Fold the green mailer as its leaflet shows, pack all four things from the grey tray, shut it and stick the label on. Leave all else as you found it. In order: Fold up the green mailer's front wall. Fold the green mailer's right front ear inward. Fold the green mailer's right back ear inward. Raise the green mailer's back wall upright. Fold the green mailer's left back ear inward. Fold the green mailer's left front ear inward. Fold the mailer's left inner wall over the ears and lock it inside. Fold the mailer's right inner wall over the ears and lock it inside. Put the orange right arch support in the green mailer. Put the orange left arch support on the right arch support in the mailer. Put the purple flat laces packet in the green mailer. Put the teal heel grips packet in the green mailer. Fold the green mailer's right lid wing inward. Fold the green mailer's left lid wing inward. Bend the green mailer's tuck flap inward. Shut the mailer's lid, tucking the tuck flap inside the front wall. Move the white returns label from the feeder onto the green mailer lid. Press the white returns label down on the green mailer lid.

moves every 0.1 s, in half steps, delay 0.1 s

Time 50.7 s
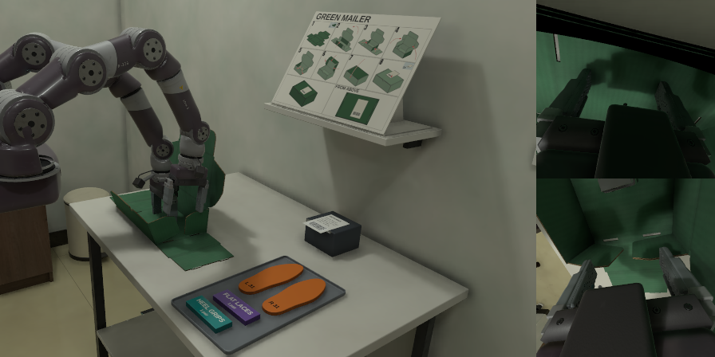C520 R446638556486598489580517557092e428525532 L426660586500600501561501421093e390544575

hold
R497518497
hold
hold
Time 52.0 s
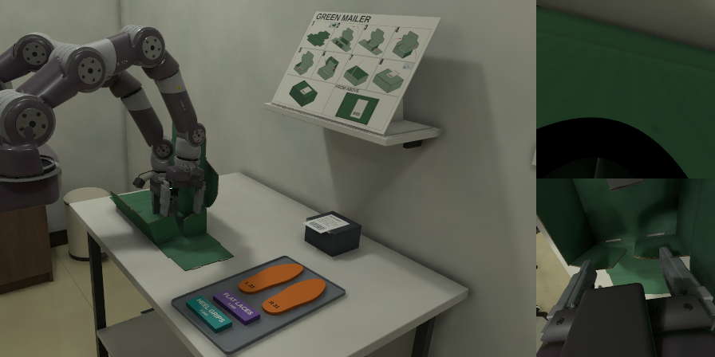C520 R444639555490599492581513557092e427524532 L426660586500600501561501421093e390544575

R507520503498498502497
R505522503498500502500
R505522503498500502495
R505522503500500502500
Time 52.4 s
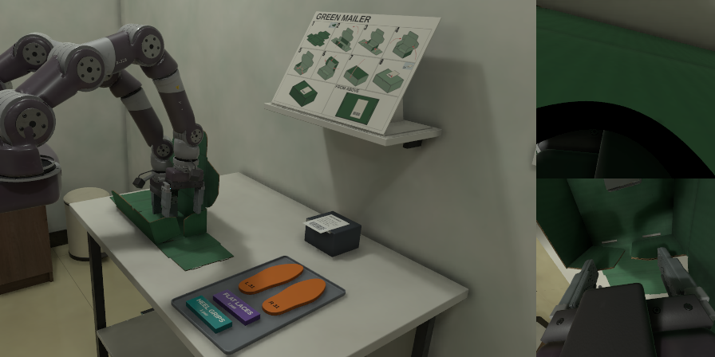C520 R445640555493600495581509558087e427523532 L426660586500600501561501421093e390544575

R505522503502500500497
R504524501502498500500
R504522501502498498492
R504524501502500498500
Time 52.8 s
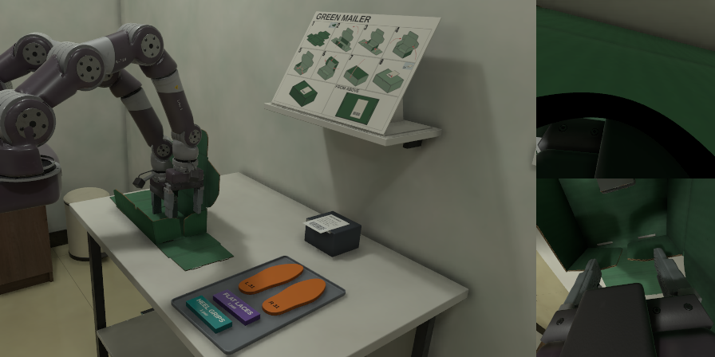C520 R446640556497600498581504558077e426523531 L426660586500600501561501421093e390544575

R504520501502500498500
hold
R500520500498500502500
hold
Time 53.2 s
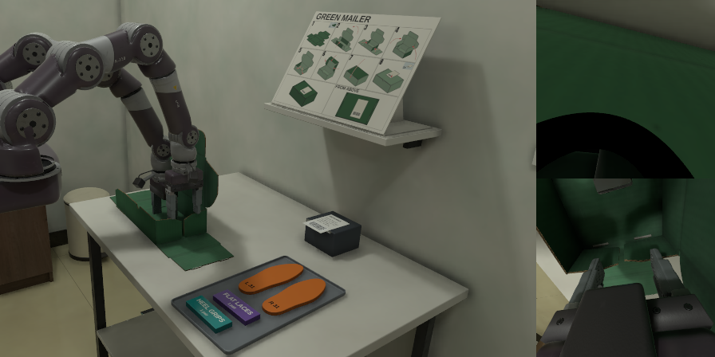C520 R447641557501600500581499558068e426523531 L426660586500600501561501421093e390544575

hold
L475498528498506498500
L454476553495514495482
L450468564493522487500
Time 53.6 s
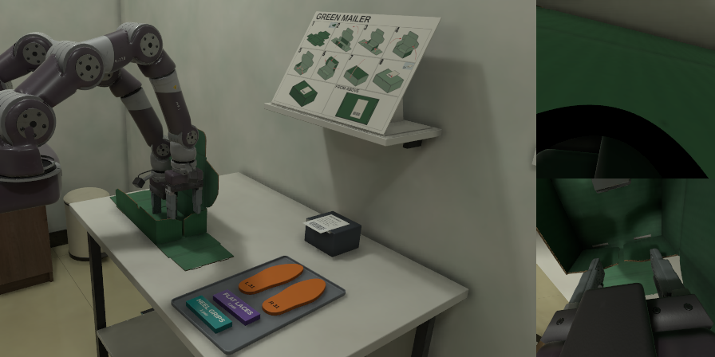C520 R447641557501600501581499558068e426523532 L425660588500600500560500420094e389543576

L458474554494528483477
L468484540496532482500
L477488527500532482489
L480490523500534482500
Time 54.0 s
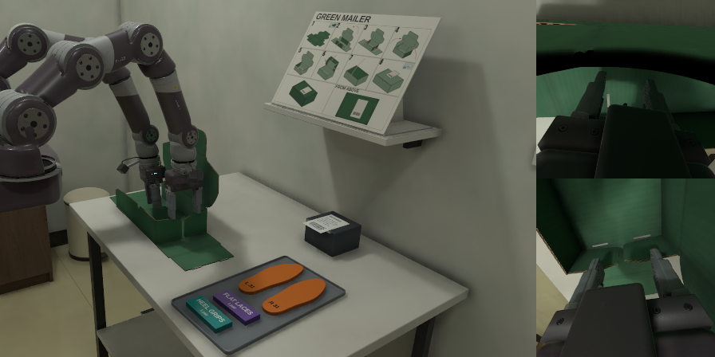C520 R447641557501600500582499558068e426522531 L416654599511599494543489410054e380536586

L480490523502534481490
L480490521502532479500
L480490521500532480489
L482490522500534480500
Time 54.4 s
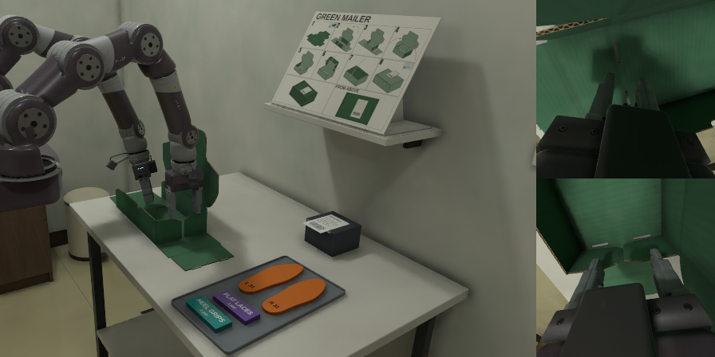C520 R447641557501600500582499558068e426522531 L411652603524597490519485403033e369535588

L483490524502534479490
L483492528504532479500
L485494536508530478495
L490496549511528477500
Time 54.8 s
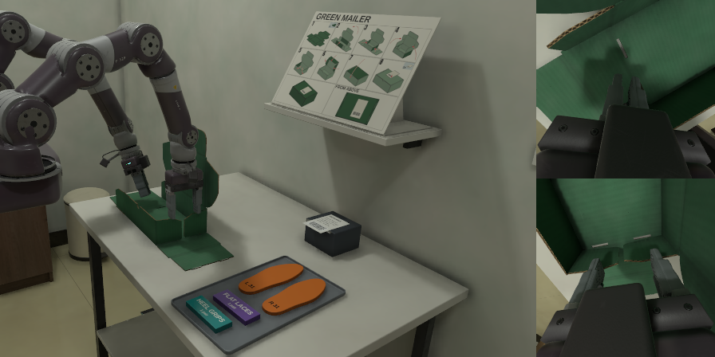C520 R447641557501600500582499558068e426522531 L407649608536592483493485401012e359538591

L496498560515526476495
L501502571519522475500e478528529
L507502580521518475500
L516504583522514477500
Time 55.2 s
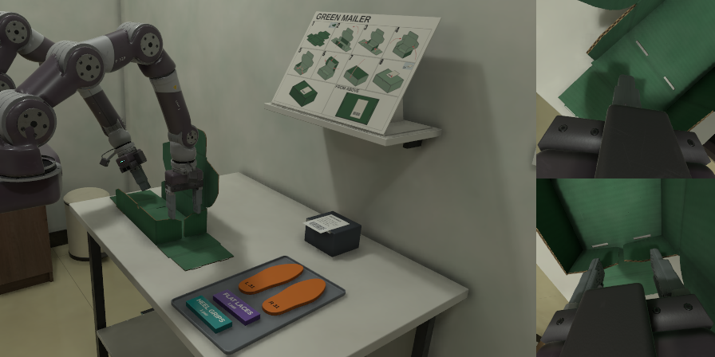C520 R447641557501600500582499558068e426522531 L406649620549586484473498404000e353544596

L528504582522514477500
L550508561515510485500
L570508538
L573508505
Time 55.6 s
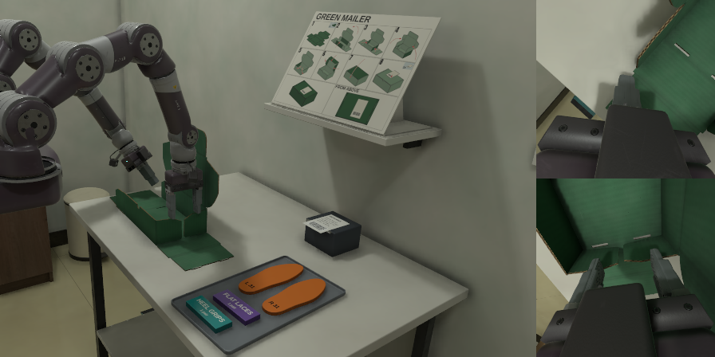C520 R447641557501600500582499558068e426523531 L411650636560579489464515408000e352553602

L558506475502498500500
L523504454
L488502445
L465502440
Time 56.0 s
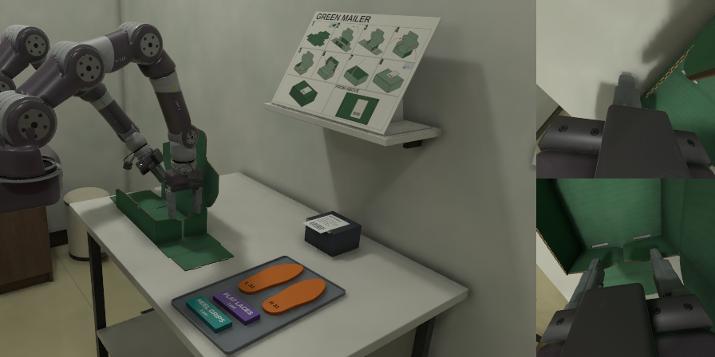C520 R447641557501600500582499558068e426522531 L422651633561579491464516408000e357556600

Re506518507 L456502438e478468472
Re507518505 L465502434e489464476
Re507518503 L480504427e497468474
Re504518501 L502504422e508476472
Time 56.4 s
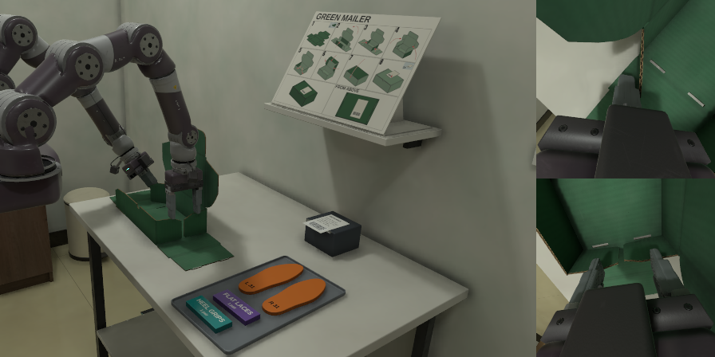C520 R447641557501600500582499558067e426523531 L414651620561578491465517408000e353549593

Re504518501 L523504426e520482471
L542500438e531490475
L557500451498502500500
L571500470
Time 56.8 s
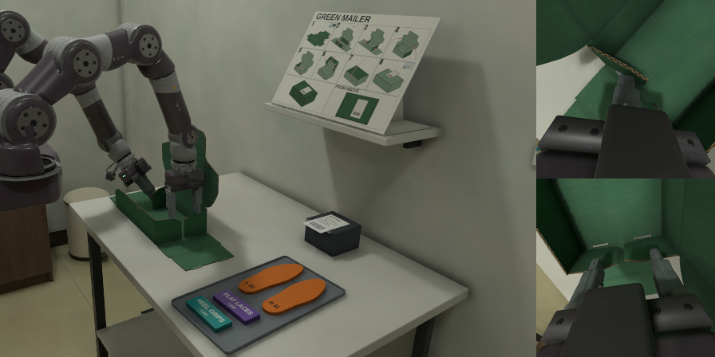C520 R447641557501600500582499558068e425523531 L417651606561579491465517408000e357545587

L575500486
L550498495
R500520498 L510498500
L458502505498500500500
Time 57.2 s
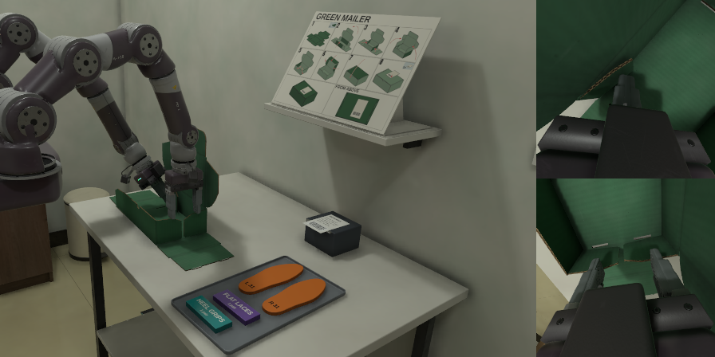C520 R447641557501600500582499558068e425523531 L430652601561579490464516408000e364547585

L418506509497498505500
L412504519491492514500
L424504528485486524500
L434504535482482528500
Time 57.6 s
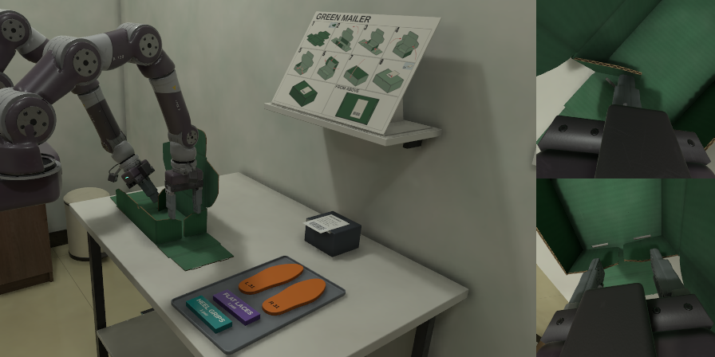C520 R447641557501600500582499558068e425523531 L416652603558581489466512407000e358544587

L435506530482480528500
L431506523485478528500
L426504516487476527500
L422504510489472527500
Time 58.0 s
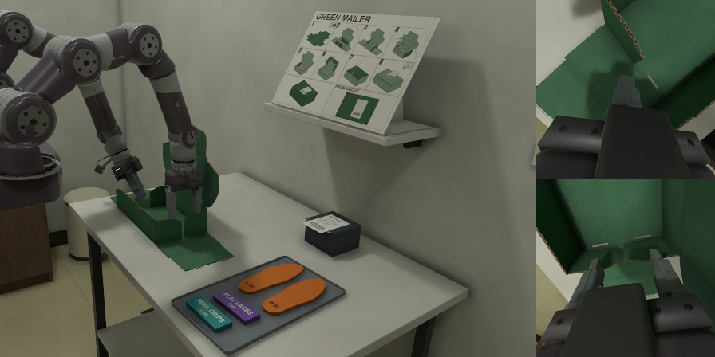C520 R447641557501600500582499558068e425523531 L402653609543589486479495402000e358538595

L420506509489472527500
L422506508489472527500
L423506504491472526500
L432504488493470526500
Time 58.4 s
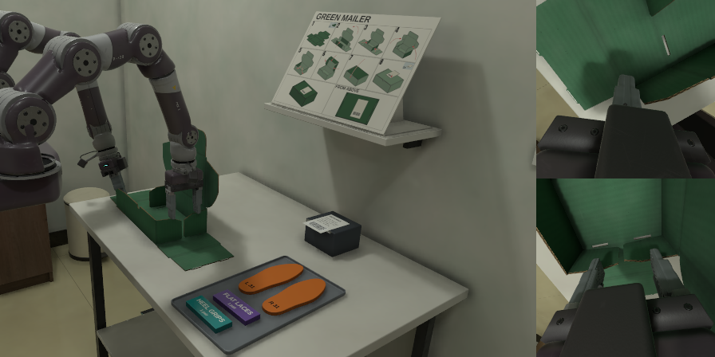C520 R447641557501600500582499558068e425523531 L386654612529595486500485401000e355533601

L442504467495470526500
L458504446497470523500
L473504430500470520500
L500504434502472518500
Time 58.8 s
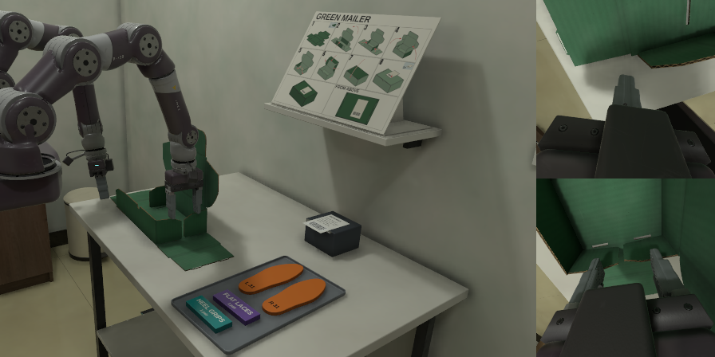C520 R447641557501600500582499558068e425523531 L373654606516598487524484404000e355529601

L531502453503476514500
L551502481502480510500
L559502510499486506500
L560500534498492502500
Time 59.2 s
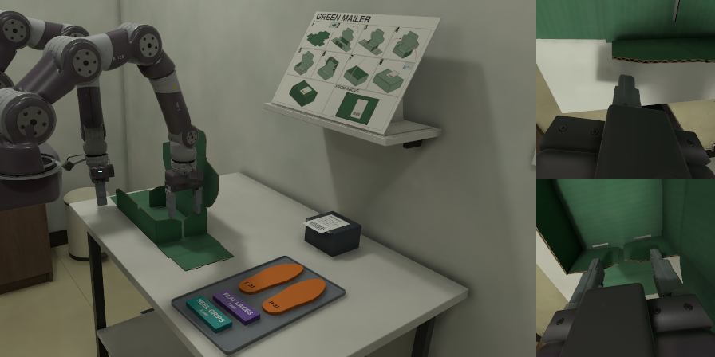C520 R447641557501600500582499558068e425523531 L377655596507599492543489410000e365528593

L559498549
L566498541
L576498523
L581498497
